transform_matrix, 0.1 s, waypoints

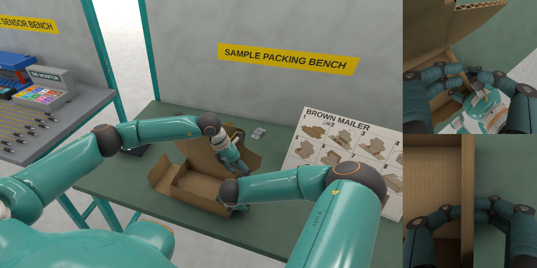R 478 -125 9, 41 -1 -91, 0 -100 0, 5, tips 0 -12 128, 12 11 130, -12 10 130. L 520 -128 150, 12 -46 -88, -55 -77 33, 20, tips 0 19 130, 12 -18 131, -12 -18 131. Base. Camera 14 -173 752, 71 26 -65, 34 -94 -1
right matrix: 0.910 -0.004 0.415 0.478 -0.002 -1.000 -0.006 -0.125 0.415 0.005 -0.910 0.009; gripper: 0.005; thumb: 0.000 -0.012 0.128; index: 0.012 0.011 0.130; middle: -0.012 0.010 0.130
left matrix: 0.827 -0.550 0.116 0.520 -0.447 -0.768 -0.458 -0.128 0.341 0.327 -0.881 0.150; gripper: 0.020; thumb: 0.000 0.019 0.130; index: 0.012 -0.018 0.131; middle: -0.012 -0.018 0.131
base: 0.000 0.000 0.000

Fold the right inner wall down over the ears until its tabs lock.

right matrix: 0.911 -0.004 0.412 0.478 -0.002 -1.000 -0.005 -0.125 0.412 0.004 -0.911 0.007; gripper: 0.001; thumb: 0.000 -0.008 0.126; index: 0.012 0.007 0.128; middle: -0.012 0.008 0.130
left matrix: 0.828 -0.548 0.118 0.518 -0.444 -0.770 -0.458 -0.158 0.342 0.327 -0.881 0.115; index: 0.012 -0.017 0.131; middle: -0.012 -0.017 0.131
